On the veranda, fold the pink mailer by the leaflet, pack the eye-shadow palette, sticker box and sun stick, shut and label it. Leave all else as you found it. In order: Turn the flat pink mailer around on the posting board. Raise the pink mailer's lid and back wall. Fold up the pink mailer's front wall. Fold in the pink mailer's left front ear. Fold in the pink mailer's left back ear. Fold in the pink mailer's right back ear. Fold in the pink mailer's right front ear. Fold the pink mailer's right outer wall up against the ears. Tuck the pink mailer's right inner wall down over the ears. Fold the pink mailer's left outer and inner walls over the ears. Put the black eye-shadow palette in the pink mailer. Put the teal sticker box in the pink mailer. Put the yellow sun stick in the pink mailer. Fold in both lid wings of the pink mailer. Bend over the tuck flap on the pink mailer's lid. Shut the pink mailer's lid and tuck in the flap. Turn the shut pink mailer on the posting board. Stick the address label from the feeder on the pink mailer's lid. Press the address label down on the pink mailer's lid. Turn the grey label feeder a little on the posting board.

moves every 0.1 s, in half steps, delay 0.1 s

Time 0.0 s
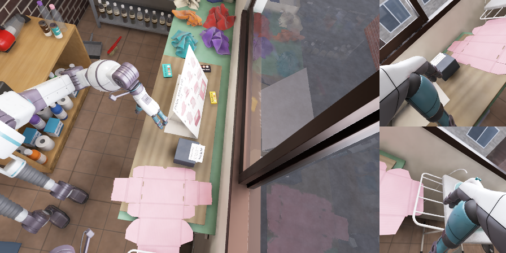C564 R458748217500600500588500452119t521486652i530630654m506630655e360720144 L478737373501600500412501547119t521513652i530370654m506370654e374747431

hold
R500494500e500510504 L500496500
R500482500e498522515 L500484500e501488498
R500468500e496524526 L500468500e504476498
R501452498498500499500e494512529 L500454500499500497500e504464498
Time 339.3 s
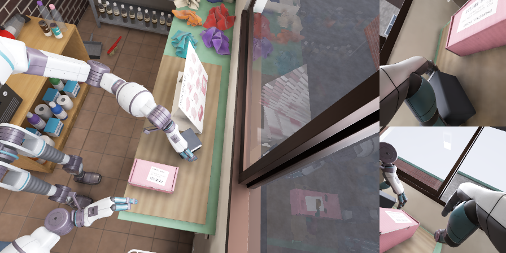C564 R465741274577562517560421514023t521528653i522588655m509555593e343705169 L522767352536590525443500582119t521524645i530358645m506356645e403734431

L500496500t500496501i500503501m500502501
Lt500501501i500500501m500501502
L498498499t500499503i500502503m500504504
L498498499t500496504i500506505m500507506
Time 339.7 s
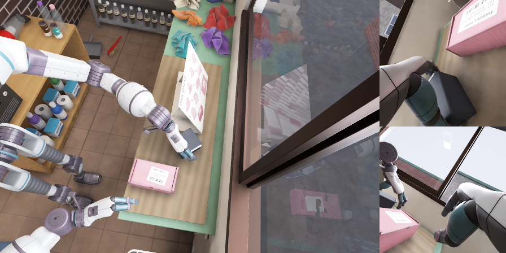C564 R465741274577562517560421514023t521528653i522588655m509555593e343705169 L522767352536590525443500582119t521523647i530360647m506358648e404734431

L498498499t500491505i500510506m500510506
L498498499t501501499i500511506m500511505
L499498497t501503497i500501500m500511502
L498500499t501502498i500502500m500511501
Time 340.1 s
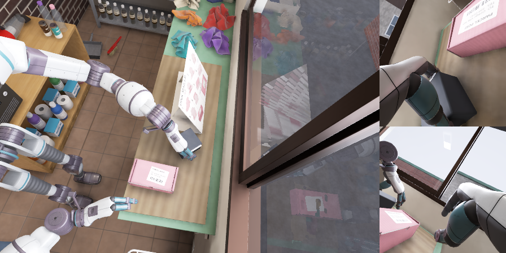C564 R465741274577562517560421514023t521528653i522588655m509555593e342705169 L522765351536590524443501582119t521523647i530363651m506372654e404733430

Lt500499500i500503501m500501500
Lt500493503i501510504m500499501
Lt500488504i501513504m500500501
Lt500486504i500515505m500503500
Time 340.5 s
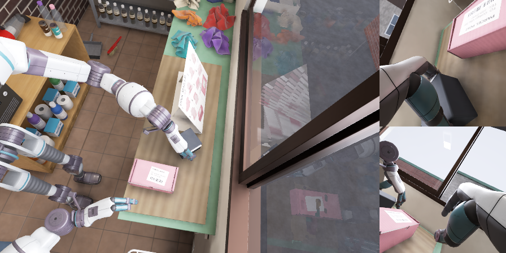C564 R465741274577562517560422514023t521528653i522588655m509555593e342705169 L522765351536590525443501582119t521518649i529366652m506375655e404734430

Lt500490503m500503500
hold
L498504503500500500500
L501504498500492500500
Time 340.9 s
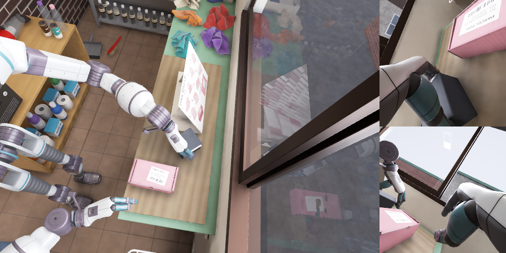C564 R465741274577562517560421514023t521528653i522588655m509555593e343705169 L522765351536590524442501582119t521516650i529366652m506377655e404734430

L502502492502484501500
L505500484503478499500
L509500477503474499500t504493502
L510500471502470501500
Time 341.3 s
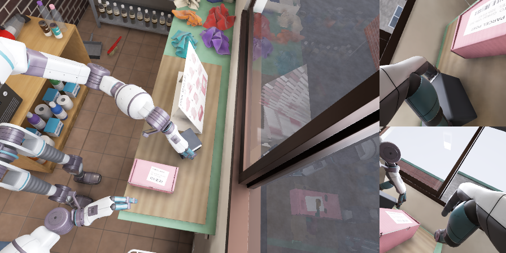C564 R465741275577562517560421514023t521528653i522588655m509555593e343705169 L522765350533590528433502574119t517516649i530368653m506377655e404737425

L511500469502468501500t506493502
L512500468504466500500
L511500469504464500500
L513500470503464499500
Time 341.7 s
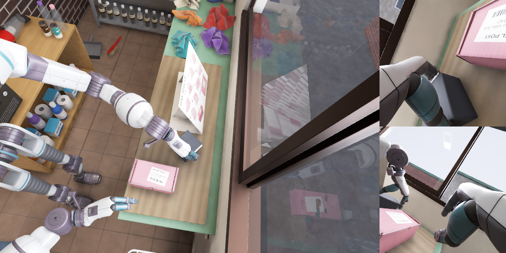C564 R465741274577562517560421514023t521528653i522588655m509555593e343705169 L524765345526590534419501558119t520516650i530369653m506377655e406741414

L512500472502464501500
L511500474503464502500
L512502477503466502500t506493502i498512503
L512502477503468499500
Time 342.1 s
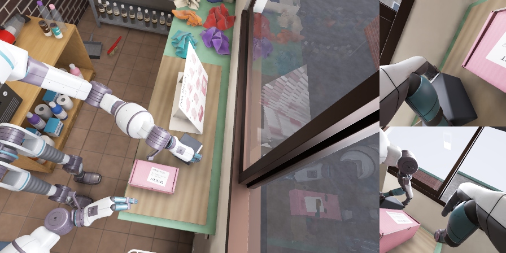C564 R465741274577562517560421514023t521528653i522588655m509555593e343705169 L526765341518590539408501540119t518515650i530370654m506377655e408743402

L510502478503468499500
L510502478502470501500
L511502481502474501500t509494502
L506502485503482499500
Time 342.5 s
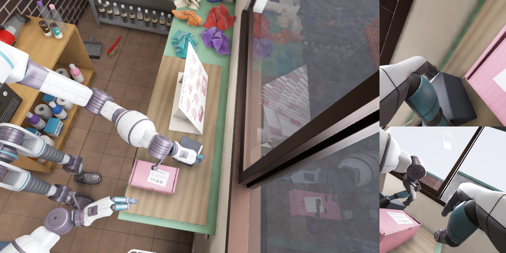C564 R465741274577562517560421514023t521528653i522588655m509555593e343705169 L527765338511590542403501523118t518514650i529372654m506377655e411743392

L502502492
hold
hold
L502502492500486500500
